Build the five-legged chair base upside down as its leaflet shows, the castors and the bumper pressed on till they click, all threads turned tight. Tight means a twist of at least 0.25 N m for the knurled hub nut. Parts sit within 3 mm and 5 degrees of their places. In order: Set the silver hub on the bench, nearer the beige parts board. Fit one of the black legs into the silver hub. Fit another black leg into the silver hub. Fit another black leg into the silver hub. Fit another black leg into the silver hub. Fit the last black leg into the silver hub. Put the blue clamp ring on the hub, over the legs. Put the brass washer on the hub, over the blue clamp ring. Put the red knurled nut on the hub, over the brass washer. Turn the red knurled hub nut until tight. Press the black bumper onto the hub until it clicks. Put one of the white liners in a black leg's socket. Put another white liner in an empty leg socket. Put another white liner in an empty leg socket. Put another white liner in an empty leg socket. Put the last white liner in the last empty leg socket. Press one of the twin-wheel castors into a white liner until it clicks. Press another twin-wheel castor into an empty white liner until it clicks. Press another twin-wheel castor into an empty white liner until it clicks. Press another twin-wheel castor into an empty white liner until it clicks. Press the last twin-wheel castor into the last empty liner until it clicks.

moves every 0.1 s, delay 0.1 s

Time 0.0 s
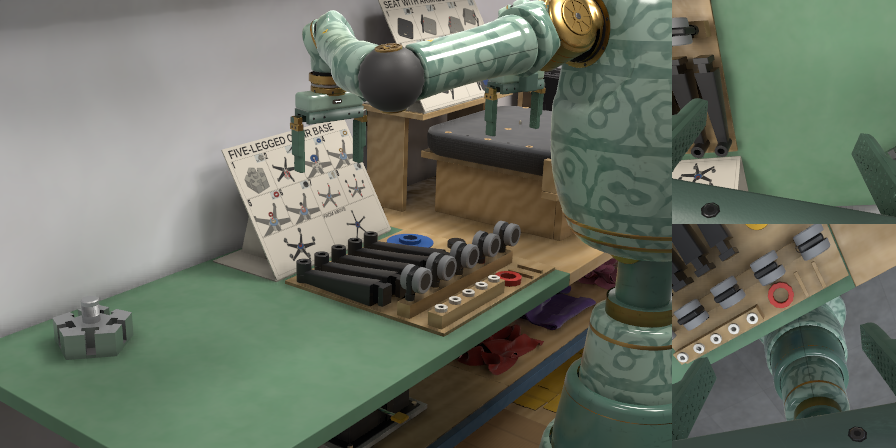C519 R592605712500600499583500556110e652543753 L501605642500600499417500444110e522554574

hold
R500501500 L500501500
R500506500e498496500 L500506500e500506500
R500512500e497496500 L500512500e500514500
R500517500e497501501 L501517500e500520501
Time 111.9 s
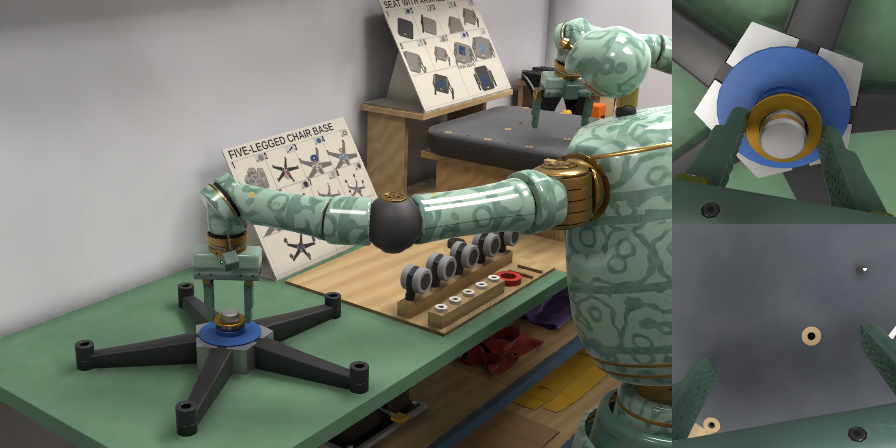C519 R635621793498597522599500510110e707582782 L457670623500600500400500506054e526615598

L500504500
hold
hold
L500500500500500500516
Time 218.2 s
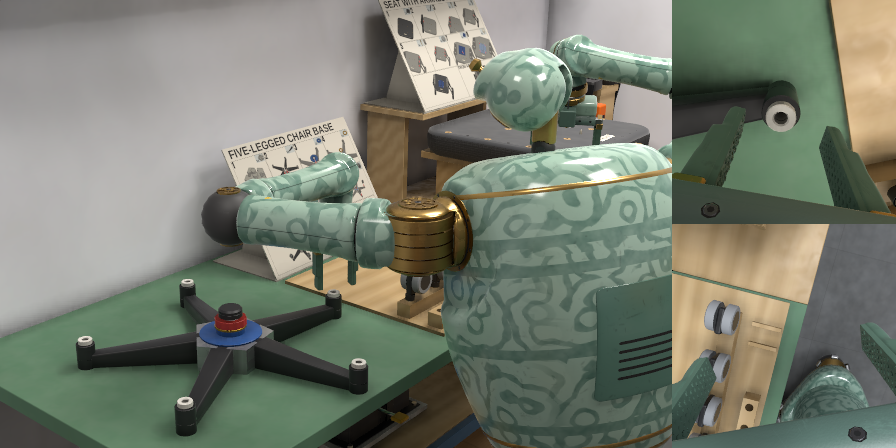C519 R621620721505597522598500478110e686583689 L506667665500600500588500548058e462610608

L532475499500448499500
L533484498499446499500
L533490498499446499500
L533493498500445500500
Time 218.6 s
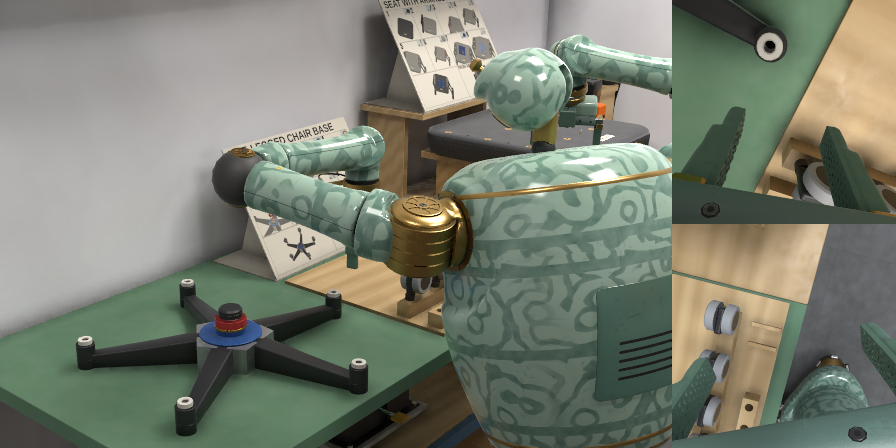C519 R621621721505597522598500478110e686583689 L519657665500600500530500595058e467596615

L534496498500445500500
L532498499500447499500e523470517
L529499499500451499500
L524502499500460499500
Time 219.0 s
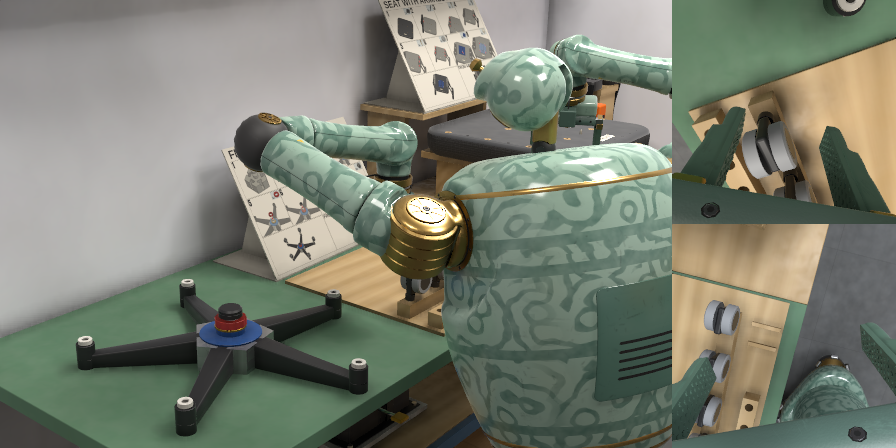C519 R621621721505597522598500478110e686582689 L533656664499600500453500588058e477584623

L519506499500469499500
L511506499500481499500
L505503499500492499500
hold
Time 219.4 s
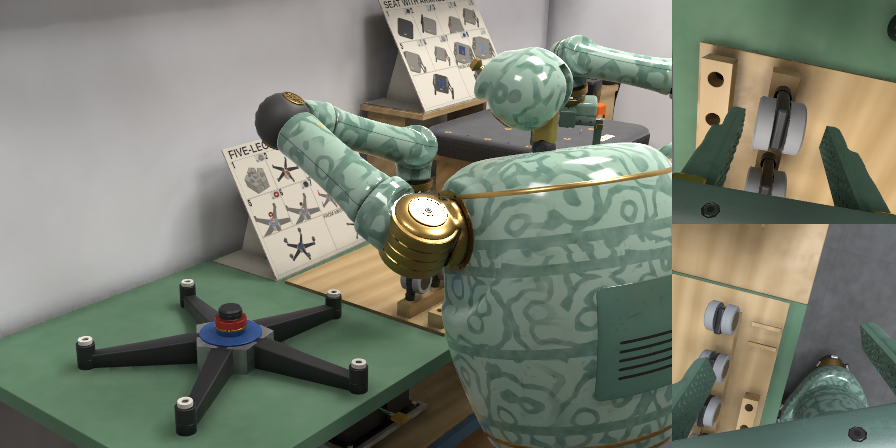C519 R621621721505597522598500478110e686582689 L540658664500600500423500564058e482580626

hold
hold
L502503503501501500500
L503507505501502500500
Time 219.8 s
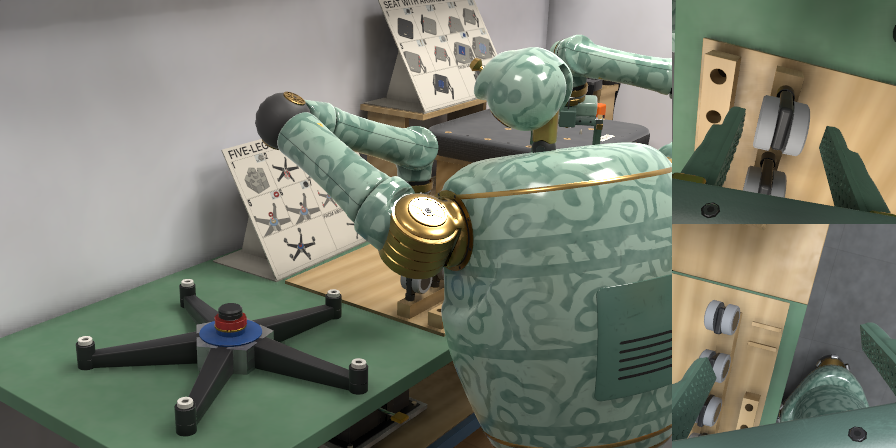C519 R621620721505597522598500478110e686582689 L540659664500600500423500564058e482581627

L502513504
L501517502
L500519500
L500519499
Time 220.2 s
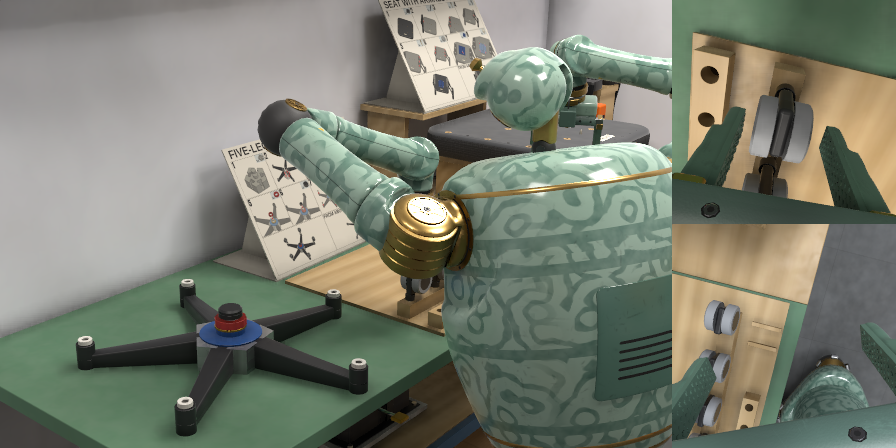C519 R621621721505597522598500478110e686582689 L541666666500600500424500565058e482585630

L500518499
L500515500
L500511500
L500507499
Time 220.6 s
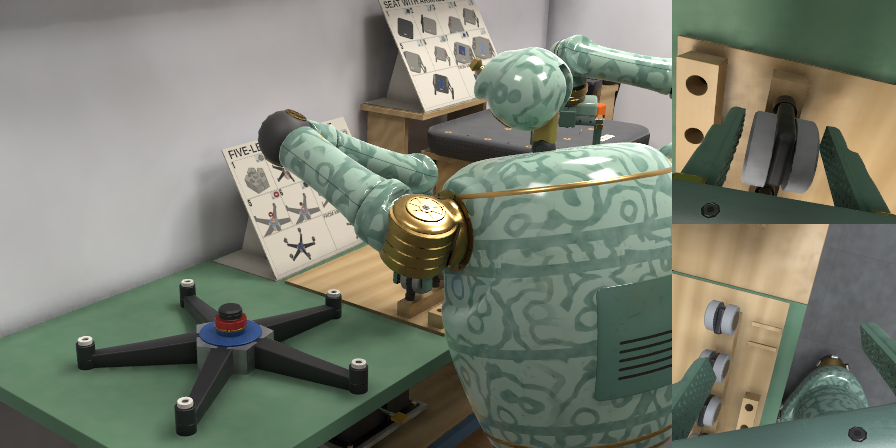C519 R621621721505597522598500478110e686582689 L541673665501600500424500565058e482590632

hold
hold
hold
L500499500500500501460
L500499500500500501460
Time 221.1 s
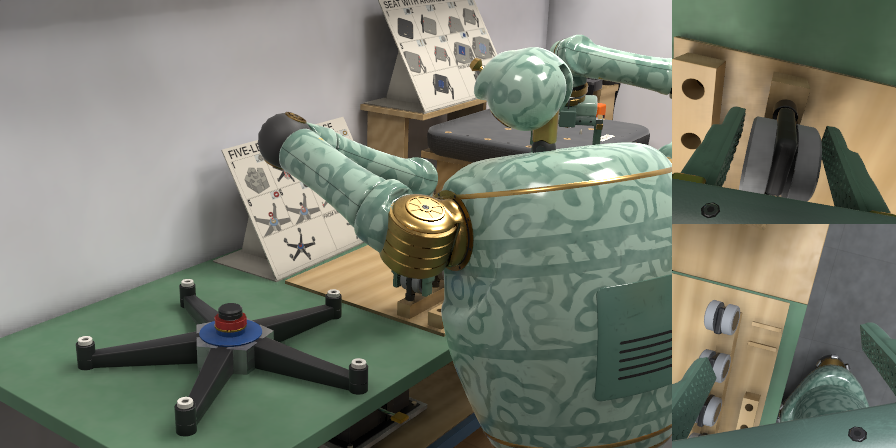C519 R621621721505597522598500478110e686582689 L541673665500600500424500565052e482590632

L500500500500500500460
L500500500500500500490
L500494500500500500490
L500482499500500500490
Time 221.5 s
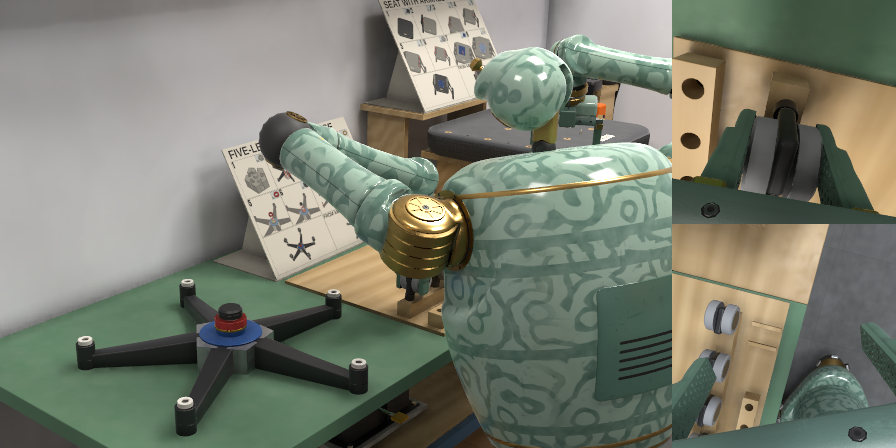C519 R621621721505597522598500478110e686583689 L541673665500600500424500565042e482590632

L500471499
L500465499
L488467501500496500500
L468475504500490499500
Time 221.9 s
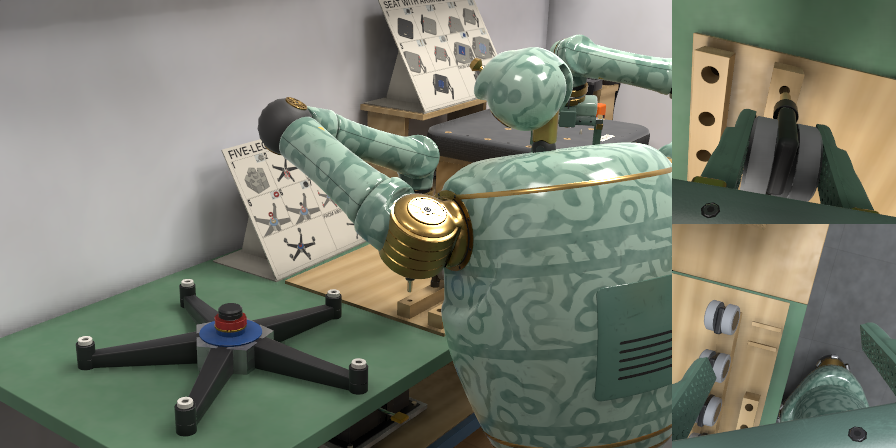C519 R621621721505597522598500478110e686582689 L539660666500600501422499563042e481582627

L452484506501486499500
L445493506501484500500
L442498507500482500500
L441500507500482500500
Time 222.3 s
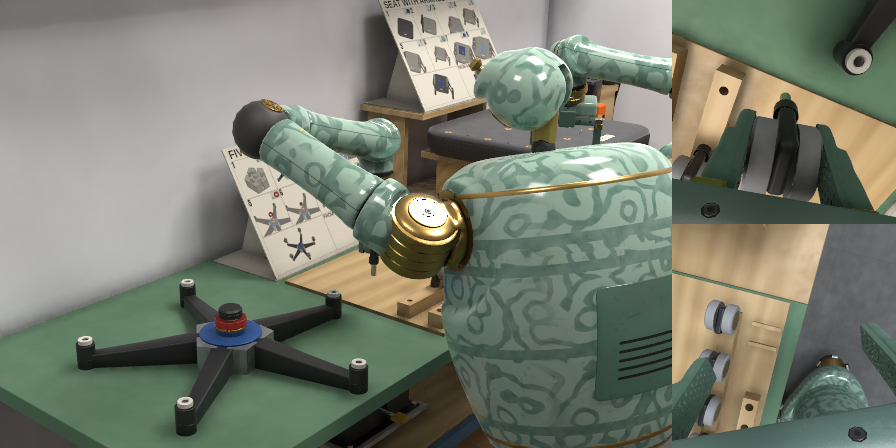C519 R621621721505597522598500478110e686583689 L517656669501600501410501543042e471583613

L441500507501483501500
L441499507501483501500
L442499507501482501500
L441499508501482501500
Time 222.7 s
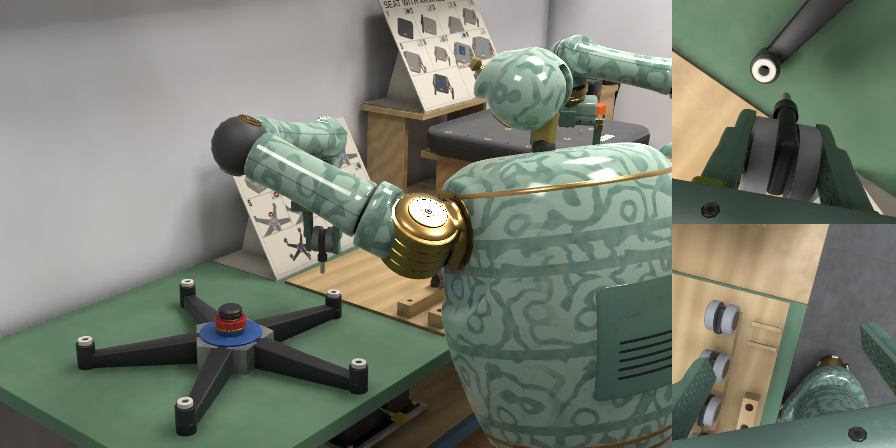C519 R621621721505597522598500478110e686583689 L492655672501600502402500519042e465587604

L441500507501482501500
L441500507501482500500
L441499507501482501500e498505498
L441499508501483501500
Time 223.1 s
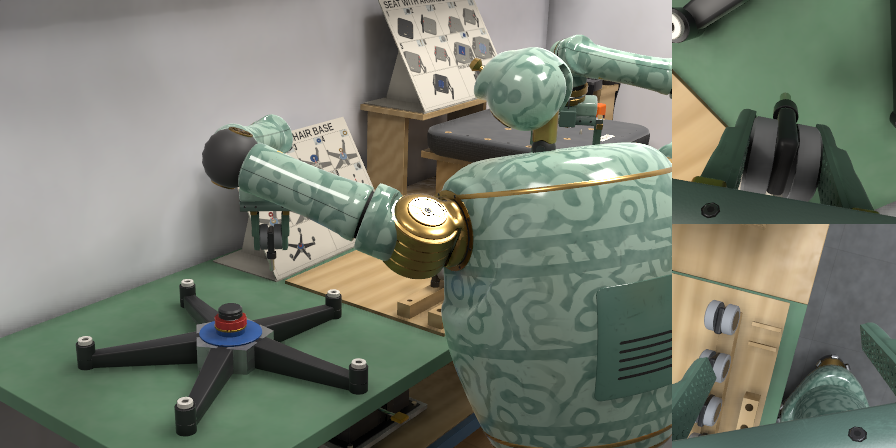C519 R621621721505597522598500478110e686583689 L466655675500600503400501492042e463590601

L441499508501483501500e499513509
L441499507501482501500
L444501507501483502500
L448502507501484502500
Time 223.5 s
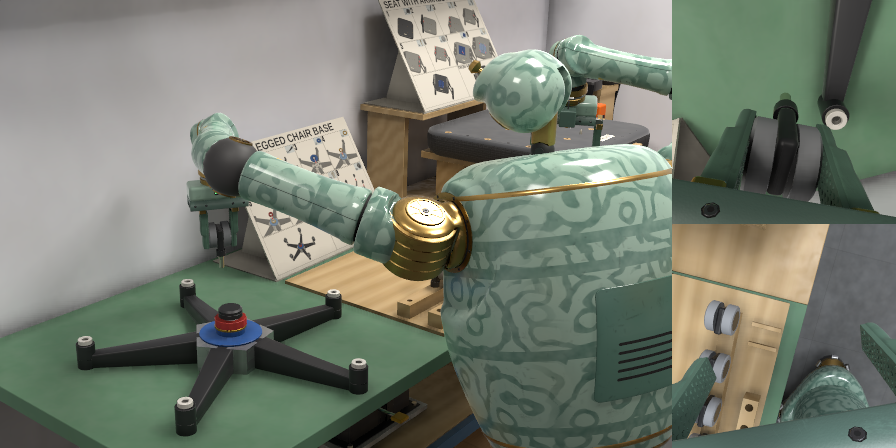C519 R621620722505597522598500478110e686583689 L442656679499600504405501468042e463595607

L460507505501488502500
L476513503501493501500
L489512502500497501500
L496506501
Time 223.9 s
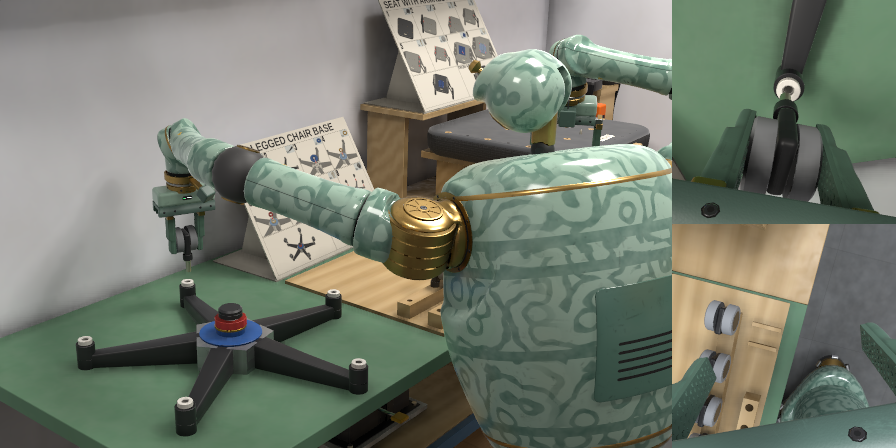C519 R621621721505597522598500478110e686583689 L430660680498600504410500456042e465600613

hold
hold
L501502500500500501500
L502506500499500501500
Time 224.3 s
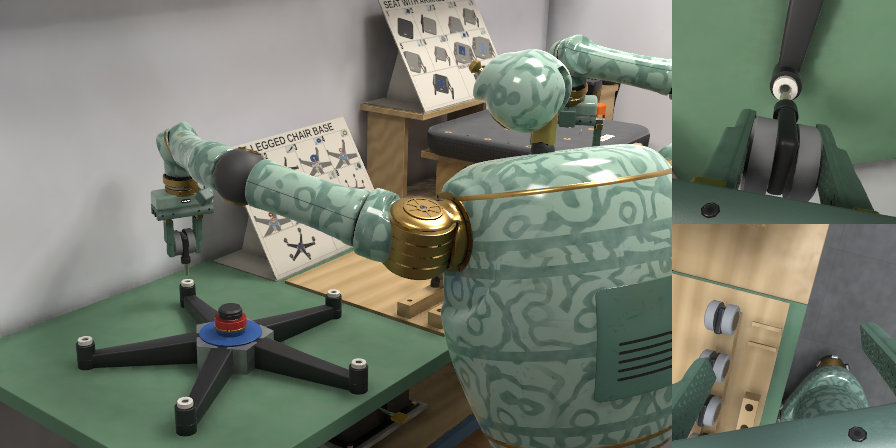C519 R621620721505597522598500478110e686583689 L430661680497600504410499456042e465601614

L502507499
L501505499
L500505499
L500506500
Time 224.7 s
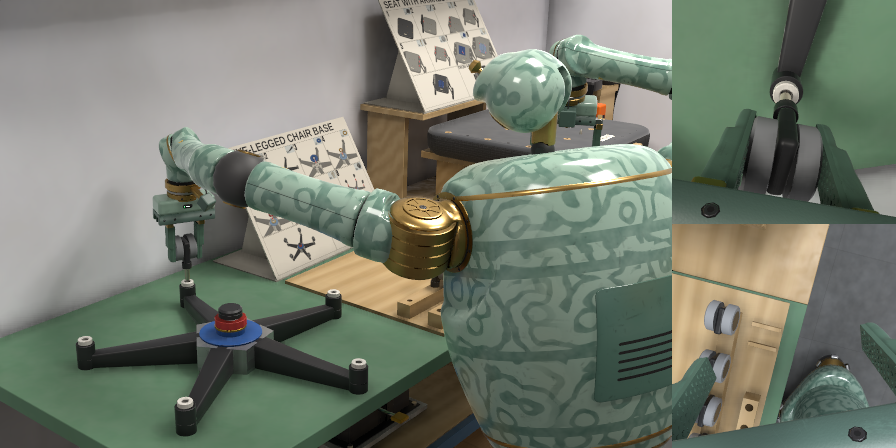C519 R621621721505597522598500478110e686583689 L430664680497600503410499456042e465602614

L500507500
L500507500
hold
hold
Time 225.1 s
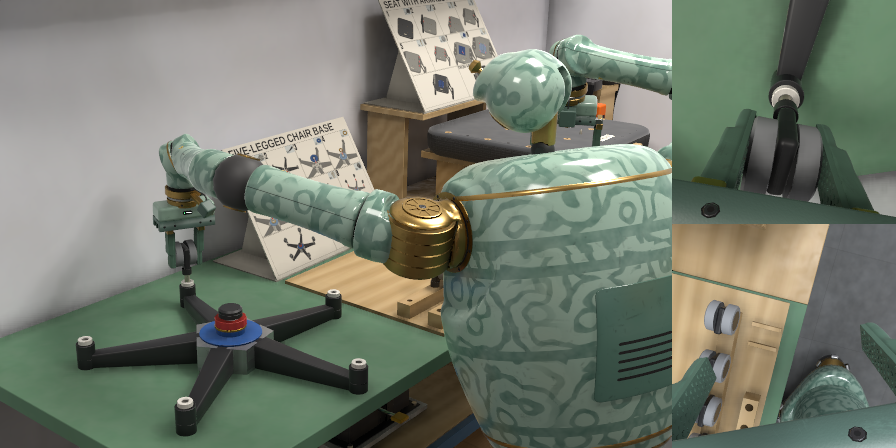C519 R621621721505597522598500478110e686583689 L430667680497600503410499456042e465604614

L501499499
hold
hold
L500502500
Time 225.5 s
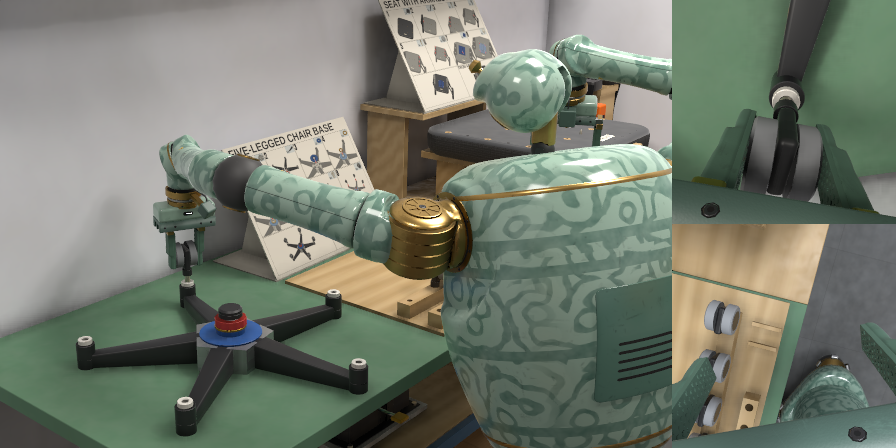C519 R621621721505597522598500478110e686583689 L430667680497600503410499456042e465604614

L500506500
L500507500
L500506499
L500505500
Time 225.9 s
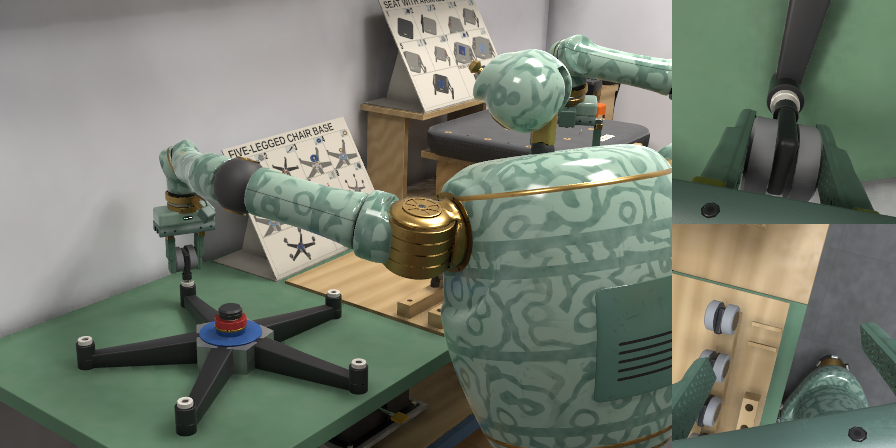C519 R621621721505597522598500478110e686583689 L430669680497600503410499456042e465605614

L500507500
L500509500
L500511500
hold
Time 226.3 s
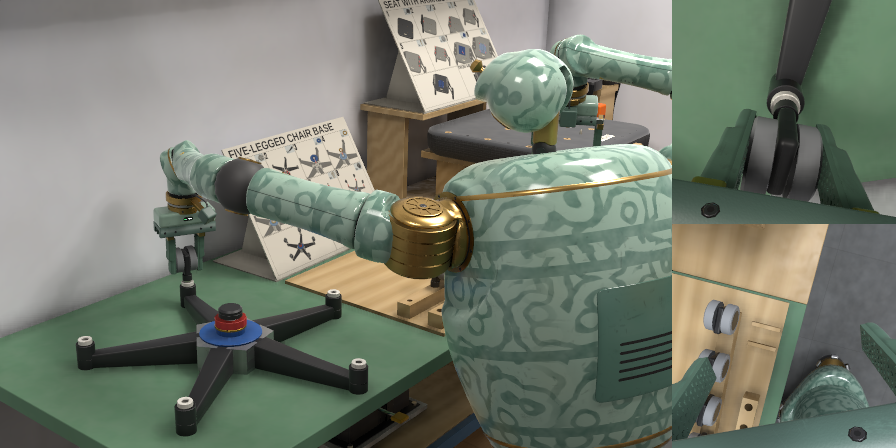C519 R621620721505597522598500478110e686583689 L430670680497600503410498456042e465606615

hold
L500507500
L500503500
L500500500
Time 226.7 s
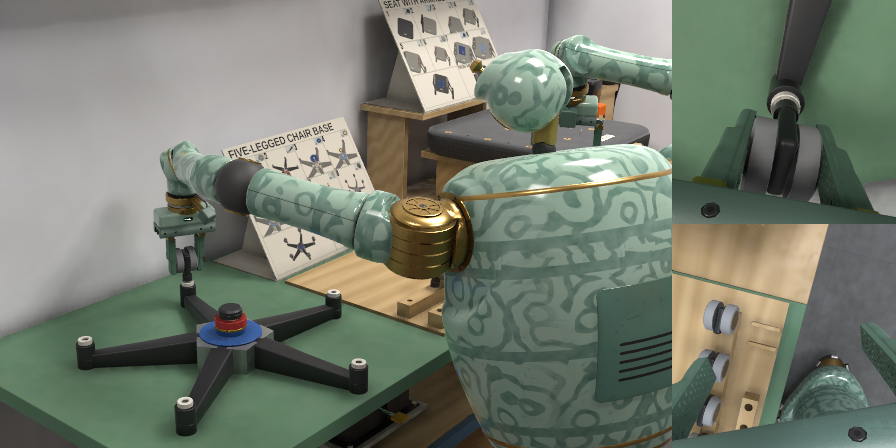C519 R621621721505597522598500478110e686583689 L430670680497600503410498456042e465605615

L500497500
L500495500e502494498
L500494500
hold
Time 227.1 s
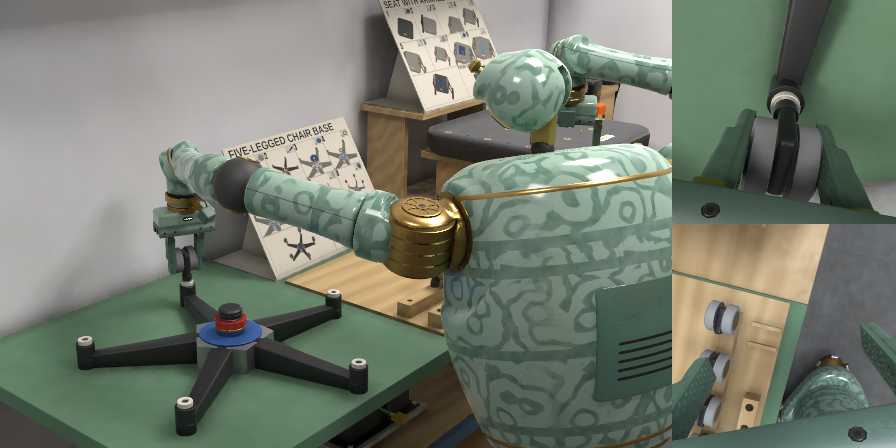C519 R621620721505597522598500478110e686583689 L430669680497600504410499456042e465604614

hold
hold
hold
L501499500
L501501500
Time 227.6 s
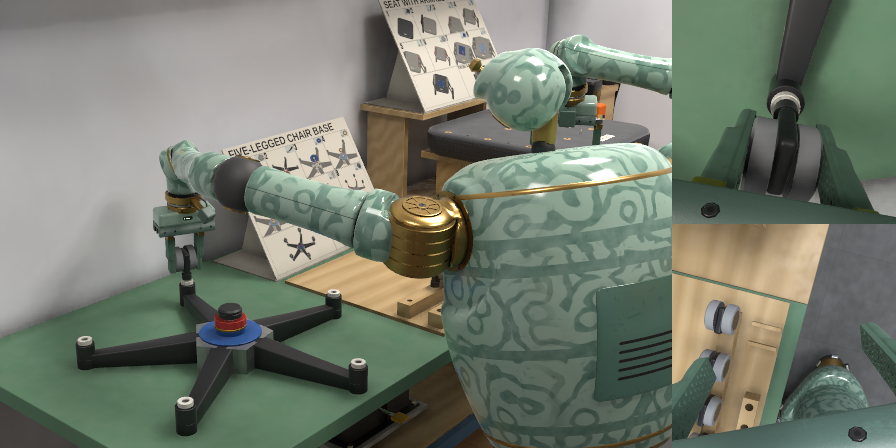C519 R621620721505597522598500478110e686583689 L430669680497600504410499456042e465604614

L501501500
hold
L500500499
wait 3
L500499499501500500516
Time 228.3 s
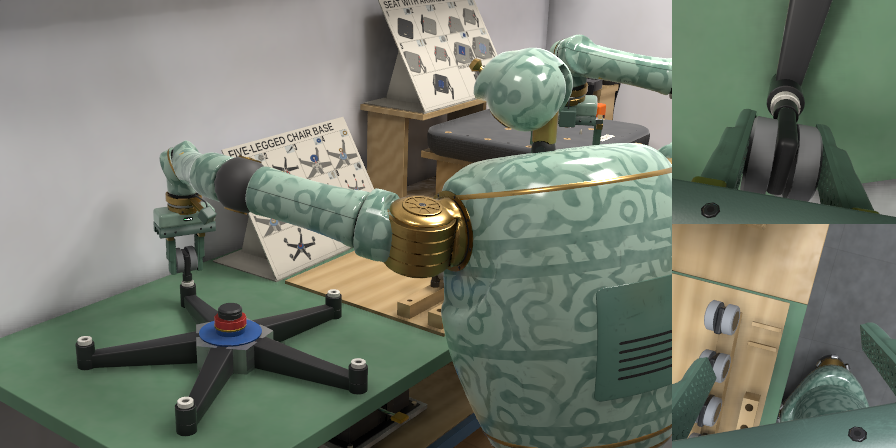C519 R621621721505597522598500478110e686583689 L430670680497600503410499456042e465605615

hold
hold
hold
L501493500
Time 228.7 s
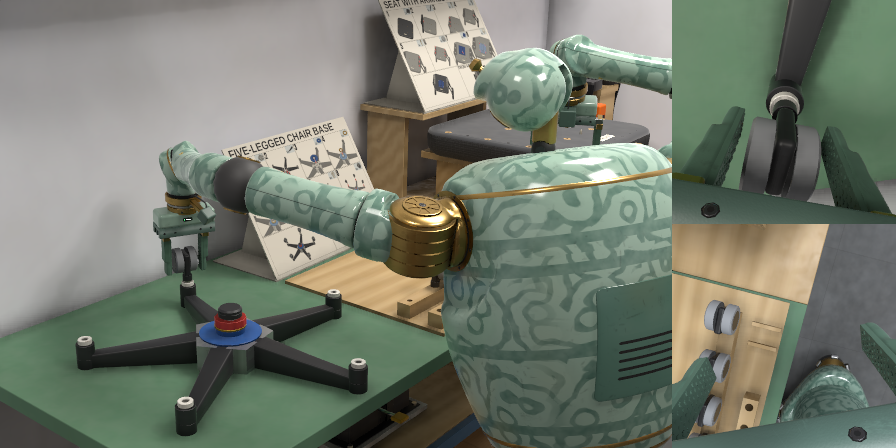C519 R621621721505597522598500478110e686583689 L430670680497600504410499456058e465604614

L501481500
L501470500
L501464499
L503459499500501500500
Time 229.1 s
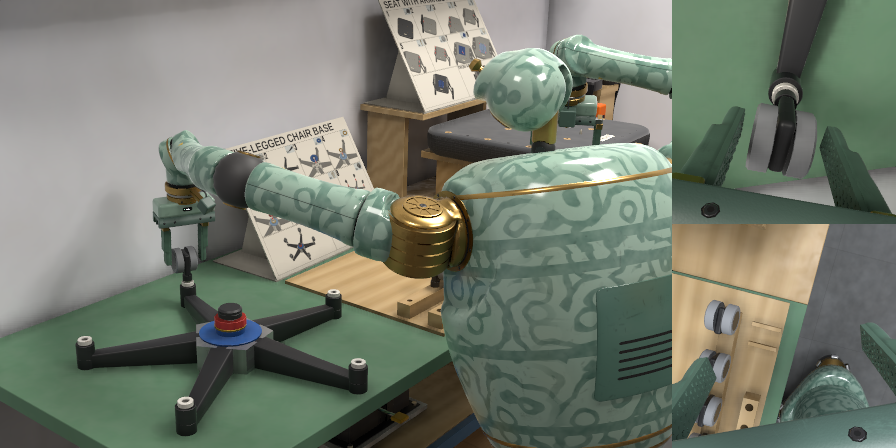C519 R621620721505597522598500478110e686583689 L430661680497600504410499456058e465600614

L508454499499502500500
L522456499499506500500
L540464500500510500500
L552476499499514499500
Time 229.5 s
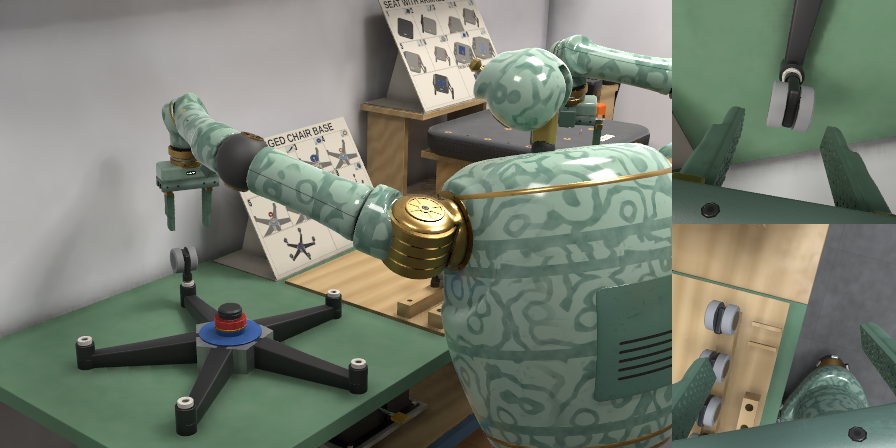C519 R621621721505597522598500478110e686583689 L436643680497600504408498462058e466591610

L559488499499516499500
L563497500499516499500
L564500500499516499500
L564500500499517499500
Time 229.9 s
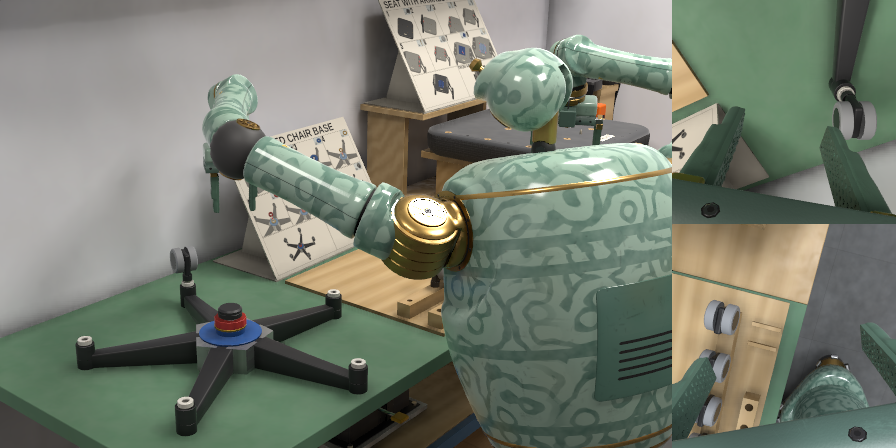C519 R621621721505597522598500478110e686583689 L461638680498600504401498484058e466586605

L564501500499517499500
L565501500499517499500
L565500500498517499500
L565500500499517499500
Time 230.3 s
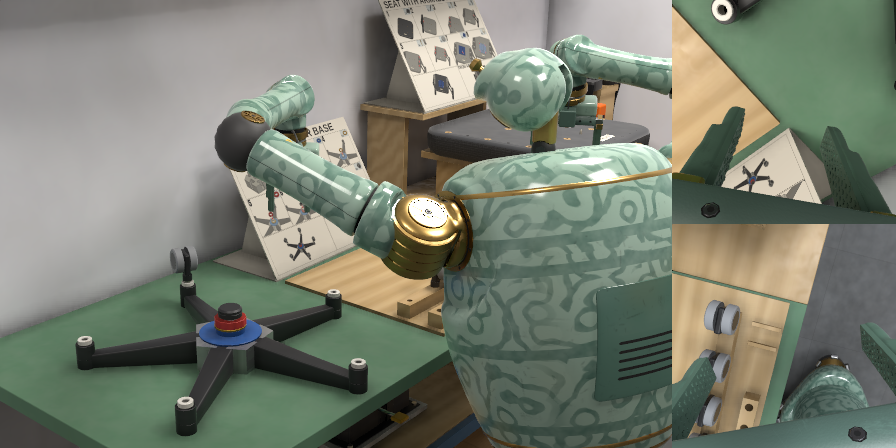C519 R621621721505597522598500478110e686583689 L488638680498600503400498509058e469583610

L564501500499517499500
L563501500499517499500
L564500500499517499500
L564500499499517500500
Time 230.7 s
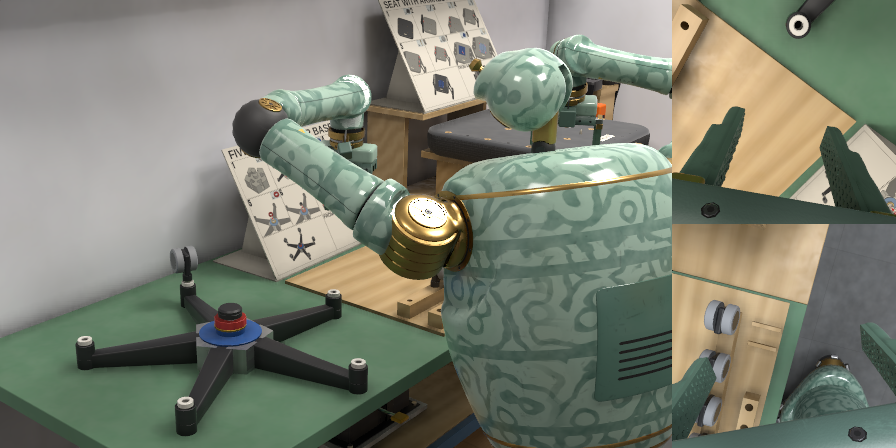C519 R621621721505597522598500478110e686583689 L515638681499600502406499533058e477580620

L565501499499517500500
L562508500499516499500
L558518500499515499500
L546529500500512499500
